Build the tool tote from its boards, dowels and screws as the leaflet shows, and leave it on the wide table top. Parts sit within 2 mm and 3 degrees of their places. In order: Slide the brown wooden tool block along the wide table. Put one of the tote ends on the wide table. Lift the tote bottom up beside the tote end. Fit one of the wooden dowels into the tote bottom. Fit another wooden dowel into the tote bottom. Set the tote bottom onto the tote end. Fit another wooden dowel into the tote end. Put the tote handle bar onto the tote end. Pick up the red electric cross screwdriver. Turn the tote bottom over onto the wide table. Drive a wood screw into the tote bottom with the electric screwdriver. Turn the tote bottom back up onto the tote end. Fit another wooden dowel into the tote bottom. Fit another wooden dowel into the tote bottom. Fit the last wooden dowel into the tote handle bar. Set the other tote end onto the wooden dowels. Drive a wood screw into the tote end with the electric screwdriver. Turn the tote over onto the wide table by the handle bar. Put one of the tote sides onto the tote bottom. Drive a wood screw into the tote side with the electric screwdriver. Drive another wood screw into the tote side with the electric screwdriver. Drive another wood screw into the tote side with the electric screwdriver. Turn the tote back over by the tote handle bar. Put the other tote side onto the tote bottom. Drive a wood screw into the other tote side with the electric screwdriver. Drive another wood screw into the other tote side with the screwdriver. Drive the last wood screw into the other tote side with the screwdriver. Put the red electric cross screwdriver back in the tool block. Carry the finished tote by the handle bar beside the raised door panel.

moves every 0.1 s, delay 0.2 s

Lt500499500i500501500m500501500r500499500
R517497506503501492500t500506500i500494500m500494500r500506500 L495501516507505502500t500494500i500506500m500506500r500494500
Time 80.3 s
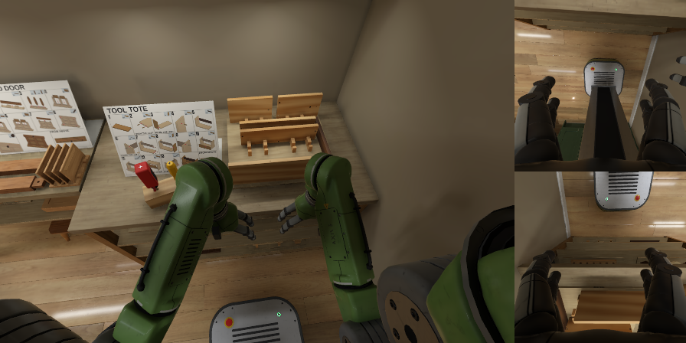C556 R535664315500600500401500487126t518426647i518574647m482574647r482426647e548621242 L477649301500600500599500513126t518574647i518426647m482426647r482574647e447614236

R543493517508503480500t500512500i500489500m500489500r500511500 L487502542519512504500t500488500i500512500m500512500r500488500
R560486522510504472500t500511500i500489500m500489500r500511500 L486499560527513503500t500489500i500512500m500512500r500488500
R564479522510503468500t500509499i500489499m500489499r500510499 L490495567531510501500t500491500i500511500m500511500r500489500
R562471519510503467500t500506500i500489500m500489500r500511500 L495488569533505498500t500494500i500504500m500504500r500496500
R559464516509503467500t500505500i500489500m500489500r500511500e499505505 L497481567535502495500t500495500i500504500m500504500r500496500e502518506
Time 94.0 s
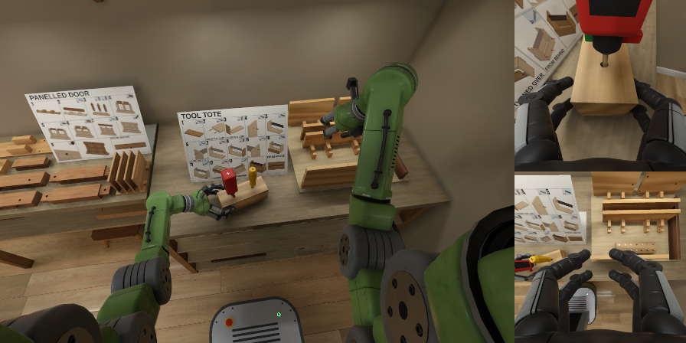C556 R557627370494589544599500513026t518479646i518521647m482521647r482479647e550612278 L468711355575557534541500409076t518546647i518454646m482454646r482546646e439637268

Li500505500m500505500
Li500505500m500505500
L500499499i500505500m500505500
Li500505500m500505500r500499500
Lt500498500i500501500m500501500
Lt500482499i500522496m500522496r500476498
Lt500466494i500542485m500542485r500455488
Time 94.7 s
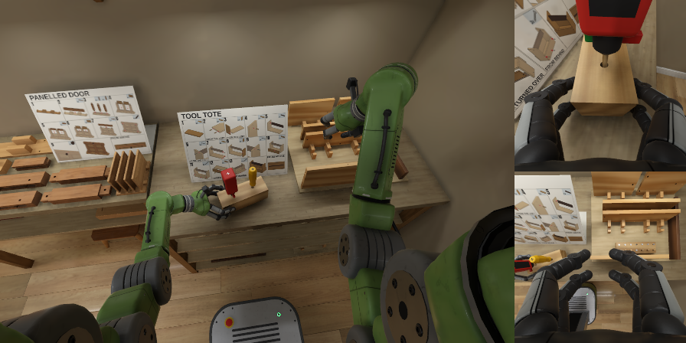C556 R557627370494589544599500513026t518479646i518521647m482521647r482479647e551612278 L468711355575557534541500409071t518549647i518462646m482462646r482546646e439637268

Lt500457487i500555472m500555472r500441476
Lt500459488
Lt500460488i500554473m500554473r500443477
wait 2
L485499494500497500500
L471499490500494500500
L464499488500492500500
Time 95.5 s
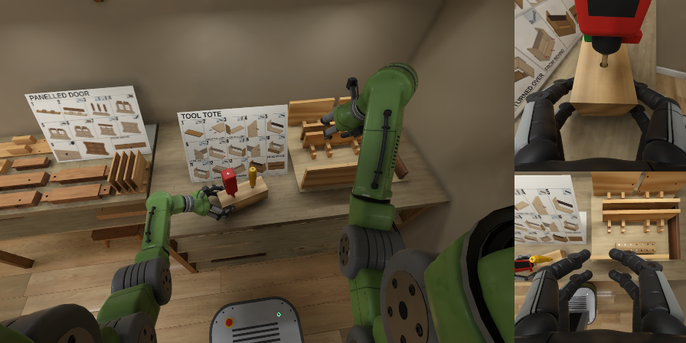C556 R557627370494589544599500513026t518479646i518521647m482521647r482479647e550612278 L468711355575557534541500409063t518543646i518464646m482464646r482543646e439637268

L463499488500492500500
L463499488500491500500
L464500488500491500500
L465500488500492500500
L466500488500492500500
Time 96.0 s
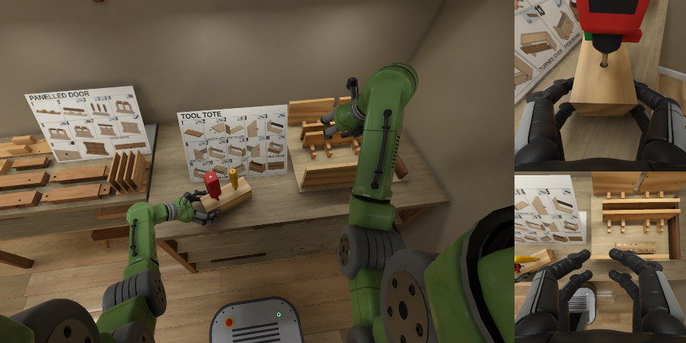C556 R557627370494589544599500513026t518479646i518521647m482521647r482479647e550612278 L451711350570557544553500415063t518543646i518464646m482464646r482543646e437638261

L466500489500491500500
L465500489500491500500
L465500488500492500500
L465500488500492500500
L465500489500491500500
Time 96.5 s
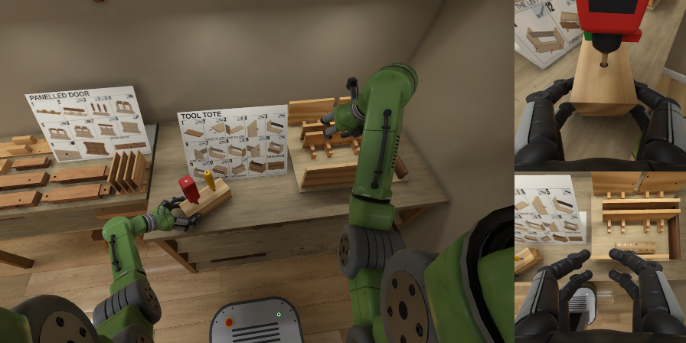C556 R557627370494589544599500513026t518479646i518521647m482521647r482479647e550612278 L432711344562557554565500424063t518543646i518464646m482464646r482543646e434638256

L465500489500491500500
L465500489500491500500
L465500489499491500500
L465500489499491500500
L468501490500492500500
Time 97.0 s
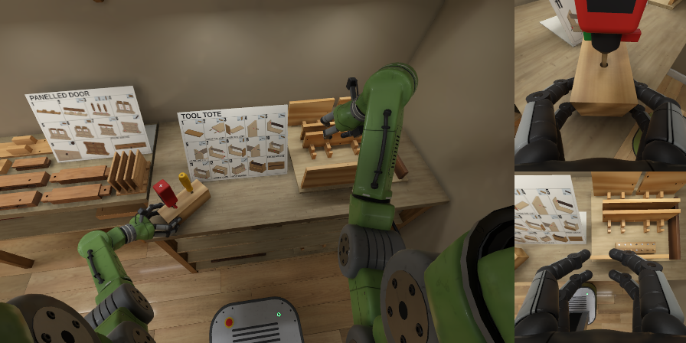C556 R557627370494589544599500513026t518479646i518521647m482521647r482479647e550612278 L414711339554556563576500435063t518543646i518464646m482464646r482543646e430638254

L479501493500494500500
hold
hold
hold
L500500499500500500500
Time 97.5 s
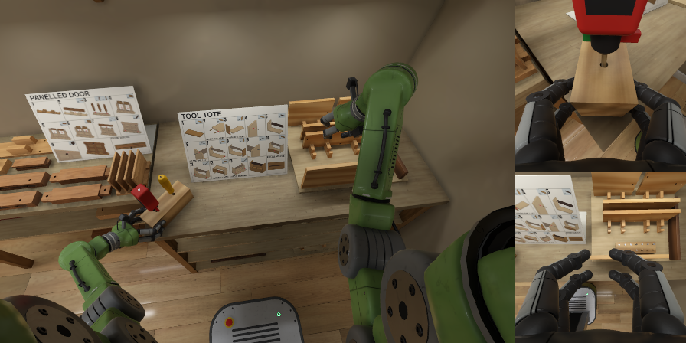C556 R557627370494589544599500513026t518479646i518521647m482521647r482479647e551612278 L401711336547557568582500443063t518543646i518464646m482464646r482543646e426638254

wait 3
Lt500475495i500536488m500536488r500463491
L501500500t500496500i500507500m500507500r500493500
Lt500501500i500499500m500499500r500501500
Lt500501500i500499500m500499500r500501500
Lt500501500i500498500m500498500r500501500
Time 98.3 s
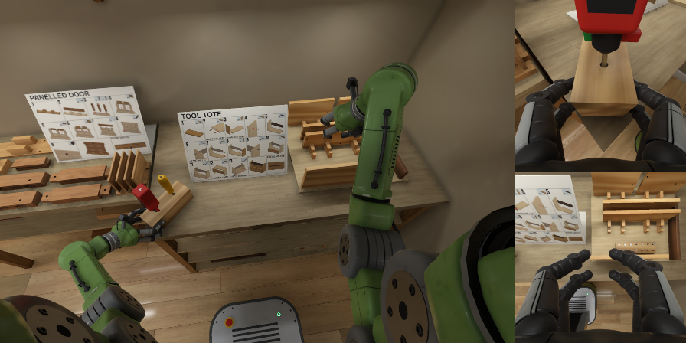C556 R557627370494589544599500513026t518479646i518521647m482521647r482479647e550612278 L401711335546557568582500443064t519544646i518464646m482464646r482544646e426638253

Lt500501500i500498500m500498500r500501500
Lt500506500i500489500m500490500r500506500
Lt500511500i500485500m500485500r500510500
Lt500507500m500487500r500508500
Lt500502500i500493500m500493500r500502500
Lt500498500i500498500
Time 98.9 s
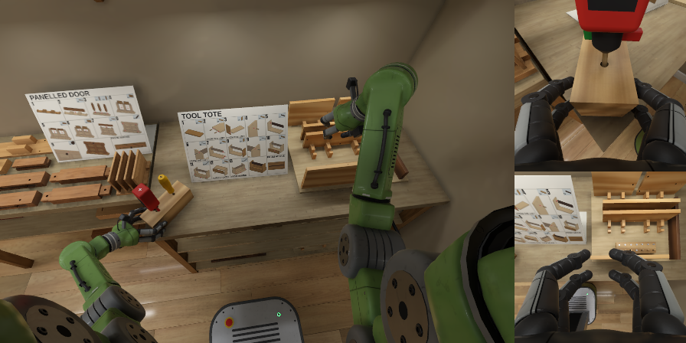C556 R557627370494589544599500513026t518479646i518521647m482521647r482479647e551612278 L401711335547557568582500443082t519552646i518454647m482454647r482551646e427638253

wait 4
L500499498
L497495494
L490487484
L484480475
L482477472
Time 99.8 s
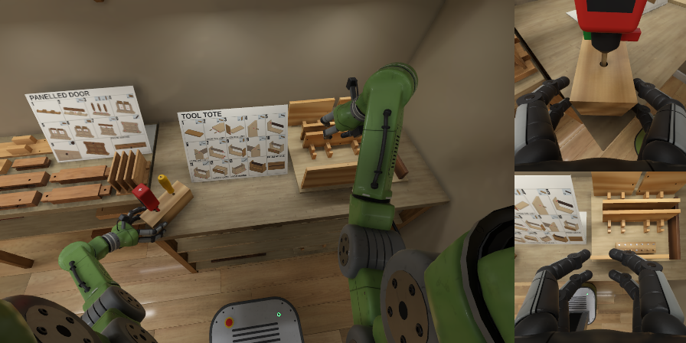C556 R557627370494589544599500513026t518479646i518521647m482521647r482479647e551612278 L401710335547557568582500443090t519553646i518447647m482447647r482553646e427638253

L485480476
L492489487
hold
hold
hold
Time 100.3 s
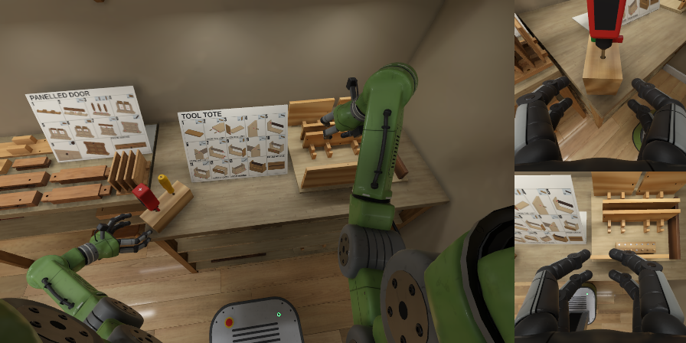C556 R557626370494589544599500513026t518479646i518521647m482521647r482479647e551612278 L393701324546557568583501444090t519553646i518447647m482447647r482553646e428636249

hold
hold
B500499503
B498495509
L501499499 B497491517
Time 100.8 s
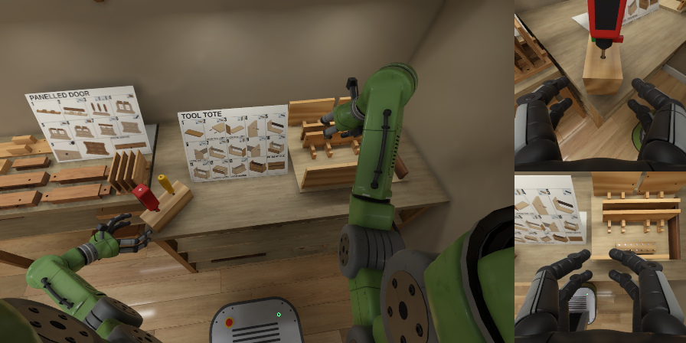C556 R557627370494589544599500513026t518479646i518521647m482521647r482479647e551612278 L393701324547557568582500443090t519553646i518447647m482447647r482553646e428636248

B496487524
B495484532
B494480539
B493476546
B492473552
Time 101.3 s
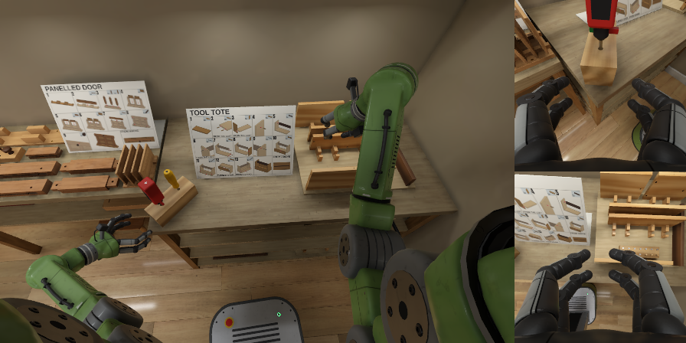C556 R557626370494589544599500513026t518479646i518521647m482521647r482479647e551612278 L394701324547557568582500443090t519553646i518447647m482447647r482553646e428636248

B491470559
B491467565
B490464569
B490462573
B489460577
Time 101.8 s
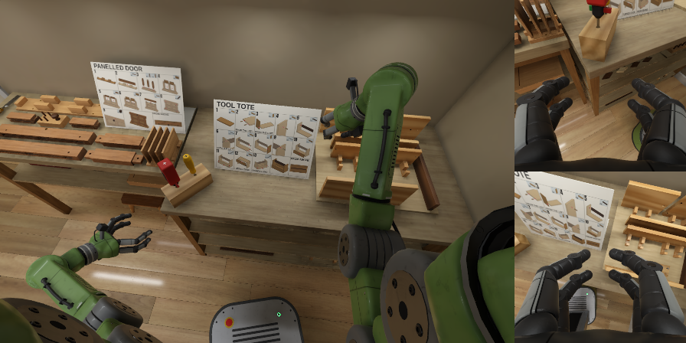C556 R557626370494589544599500513026t518479646i518521647m482521647r482479647e551612278 L394701324547557568582500443090t519553646i518447647m482447647r482553646e428636249

B489459580
B489458582
B489456585
B489455586
B489455586
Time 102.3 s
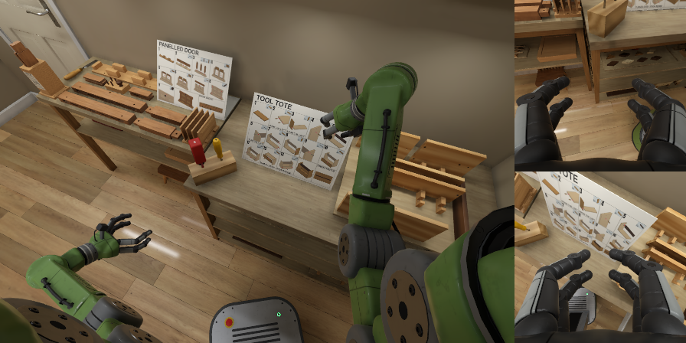C556 R557626370494589544599500513026t518479646i518521647m482521647r482479647e551612279 L393701324547557568582500443090t519553646i518447647m482447647r482553646e428636249

B489456585
B488457584
B489458582
B489459579
B490461576
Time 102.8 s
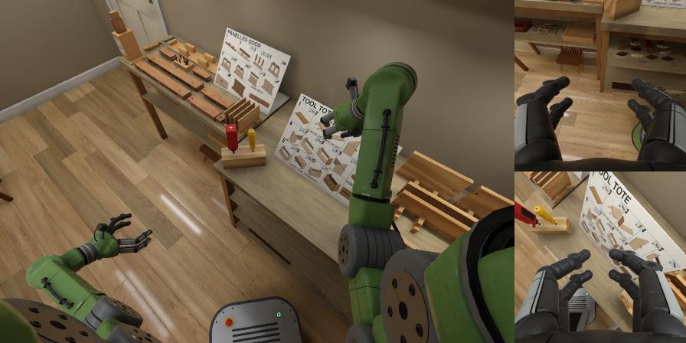C556 R557627370494589544599500513026t518479646i518521647m482521647r482479647e550612279 L393701324547557568582500443090t519553646i518447647m482447647r482553646e427636249

B490463573
B490465568
B491468562
B492470557
B492473551
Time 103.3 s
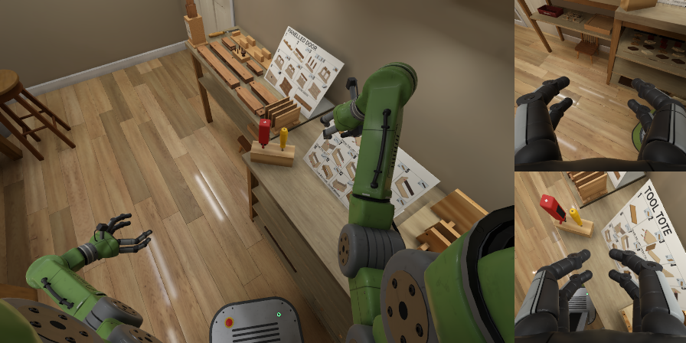C556 R557627370494589544599500513026t518479646i518521647m482521647r482479647e550612279 L393701324547557568582500443090t519553646i518447647m482447647r482553646e427636249

B493477545
B494481538
B495485530
B496489522
B498492515
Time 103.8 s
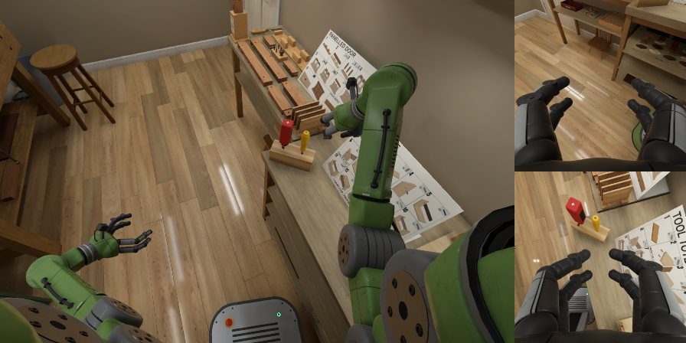C556 R557627370494589544599500513026t518479646i518521647m482521647r482479647e550612279 L393701324546557568582500443090t519553646i518447647m482447647r482553646e427636249

B499496508
hold
hold
hold
hold
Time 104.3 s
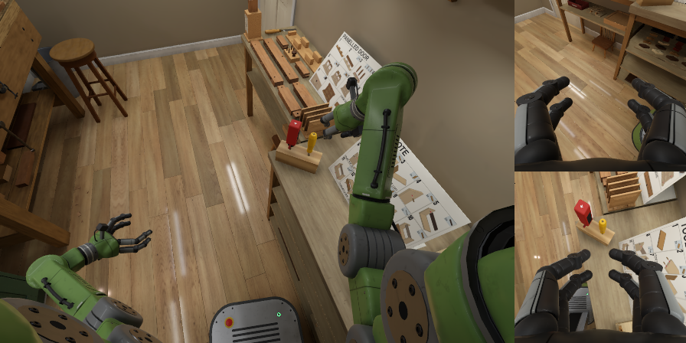C556 R557627370494589544599500513026t518479646i518521647m482521647r482479647e550612278 L393701324546557568582500443090t519553646i518447647m482447647r482553646e427636249

hold
hold
hold
hold
hold
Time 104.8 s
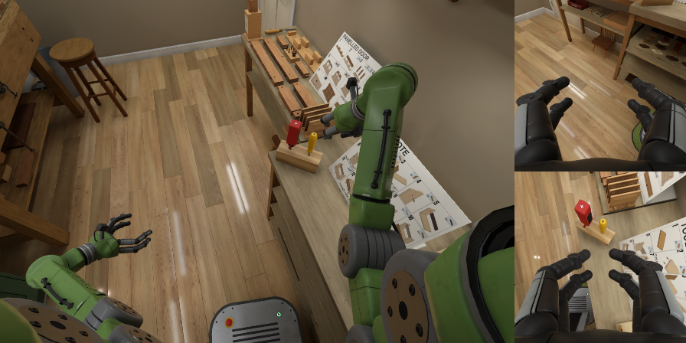C556 R557626370494589544599500513026t518479646i518521647m482521647r482479647e551612278 L393701324547557568582500443090t519553646i518447647m482447647r482553646e428636249

R523495499499500496500
R547491500499501492500
R558489501499502490500
R558490500498501490500
R557491497498501490500
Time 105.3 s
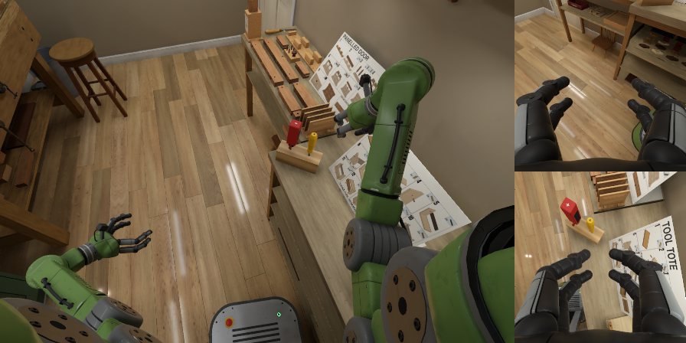C556 R570624370501590543599493513026t518479646i518521647m482521647r482479647e553610280 L394701324547557568582500443090t519553646i518447647m482447647r482553646e428636249

R555494492500502490500e515504506 Le500499500
R552500482506504490500
R549505473512505491500
R546509467514506492500
R545510465514506492500
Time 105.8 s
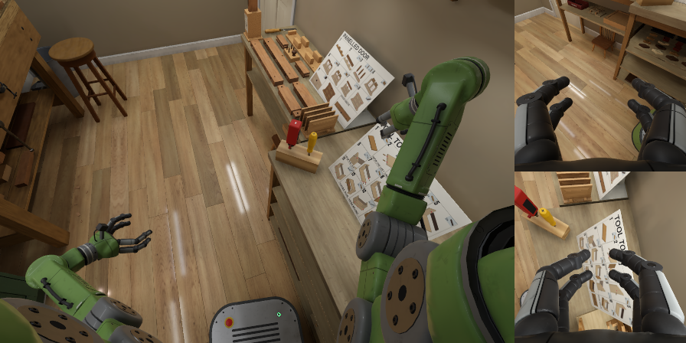C556 R599622365518587546597476508026t518479646i518521647m482521647r482479647e560611282 L393701323547557568582500443090t519553646i518447647m482447647r482553646e427635248

R545512464514506491500
R545513465514506491500
R546513466514506492500
R545513466514505492500
R542513466514505492500
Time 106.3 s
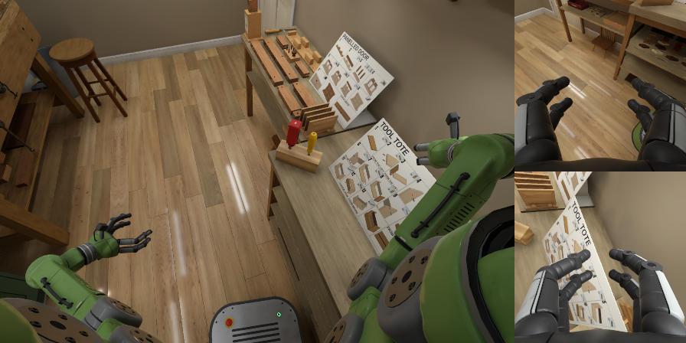C556 R623627348535569563592463490026t518479646i518521647m482521647r482479647e558626264 L393701324547557568582500443090t519553646i518447647m482447647r482553646e427635249

R539514467512505493500
R537515467502502498500
R535517468491498503500
R531518469485496506500
R529518470483495507500
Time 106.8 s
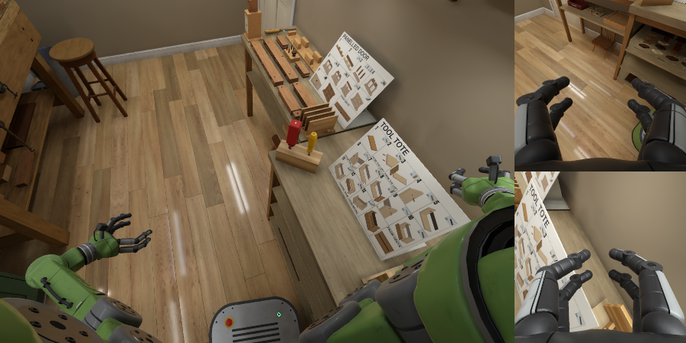C556 R645634331544556570588457480026t518479646i518521647m482521647r482479647e555633256 L393701324547557568582500443090t519553646i518447647m482447647r482553646e428635249

R527518470483495507500
R527518470483495507500
R526518470483495507500e536488507 Le500499500
R527517470483495506500
R527518470483495506500
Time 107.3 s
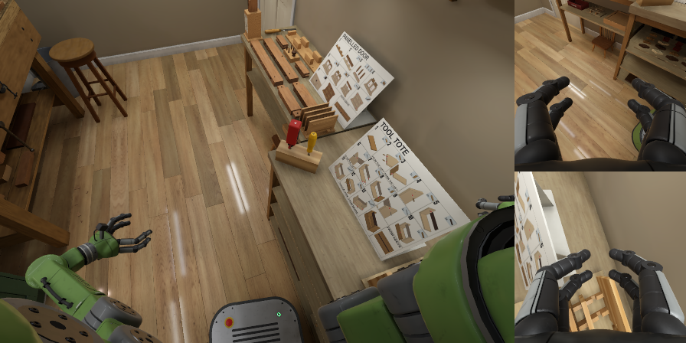C556 R659645315529580553594466500026t518479646i518521647m482521647r482479647e572627259 L393701324547557568582500443090t519553646i518447647m482447647r482553646e427635249

R527519471483495507500
R526518471483495507500
R526518471483495506500
R524517473485496505500
R521515476486496505500
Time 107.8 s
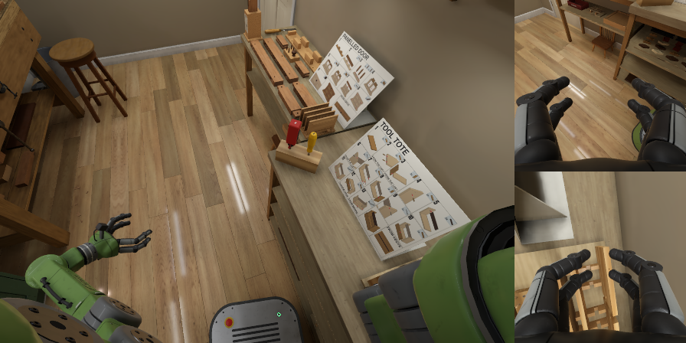C556 R673656299513595529596481519026t518479646i518521647m482521647r482479647e591618262 L393700324547557568582500443090t519553646i518447647m482447647r482553646e427635249

R518513479488497504500
R516511482490497503500
R513509485491498502500
R510507487493498502500
R507505491495498501500
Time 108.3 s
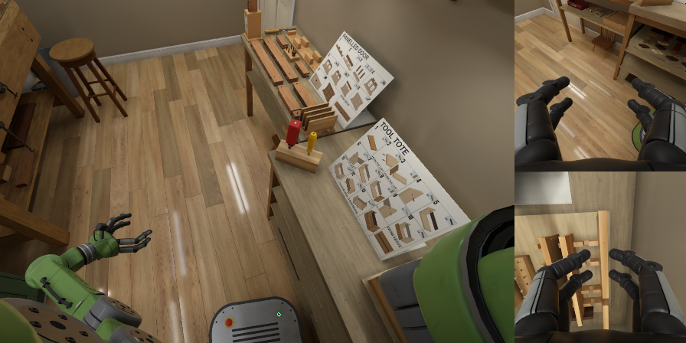C556 R683664287502600508596496528026t518479646i518521647m482521647r482479647e606610265 L393700324547557568582500443090t519553646i518447647m482447647r482553646e427635249

R505504493496499500500
R502502496
hold
hold
R499499499500500500500
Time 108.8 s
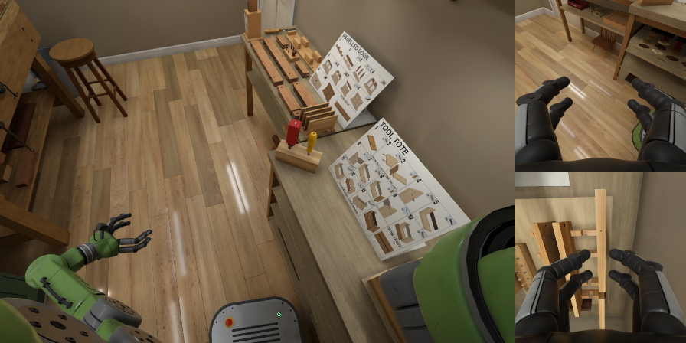C556 R686667283500600500595500530026t518479646i518521647m482521647r482479647e611606266 L393700324546557568582500443090t519553646i518447647m482447647r482553646e427635249

hold
R500507499
R501521500
R501528500
R500525500
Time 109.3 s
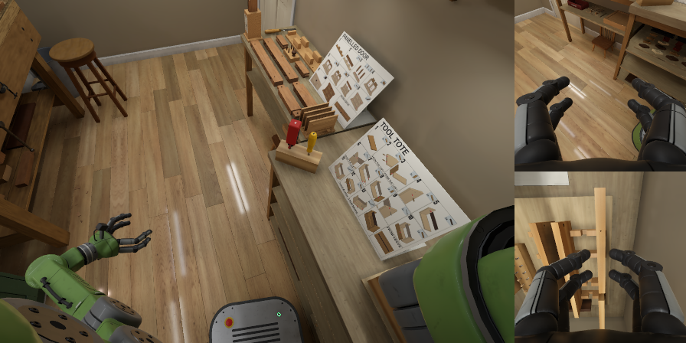C556 R687669283500600500595500530026t518479646i518521647m482521647r482479647e611606266 L393700324546557568582500443090t519553646i518447647m482447647r482553646e427635249

R500520499
R499519499
R499514499
hold
R499500499
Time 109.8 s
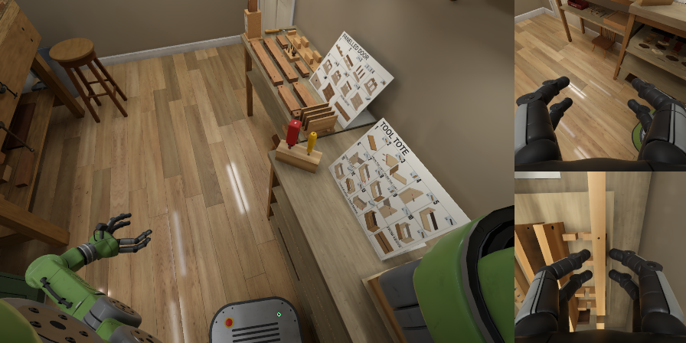C556 R687682283499600500595501530026t518479646i518521647m482521647r482479647e612608266 L393700324546557568582500443090t519553646i518447647m482447647r482553646e427635249

hold
hold
Rt500504500i500495500m500495500r500505500
hold
Rt500504500i500495500m500495500r500505500
Rt500504500i500495500m500495500r500505500
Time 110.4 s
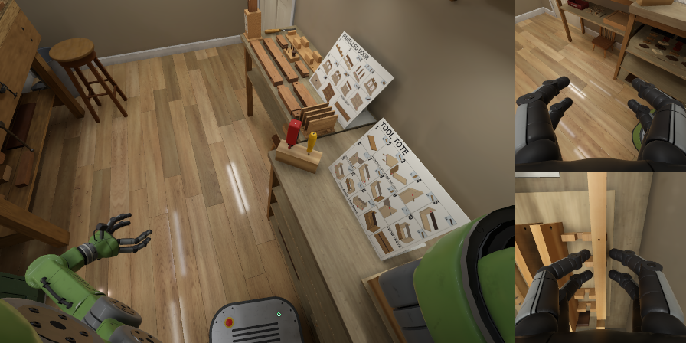C556 R687683283500600500595500530025t518480646i518520647m482520647r482480647e612609266 L393700324546557568582500443090t519553646i518447647m482447647r482553646e427635249

Rt500504500i500495500m500495500r500505500
Rt500504501i500495500m500495500r500505500
Rt500505498i500491496m500491496r500510496
Rt500519490i500471484m500471484r500530484
Rt500531480i500456468m500456468r500545467
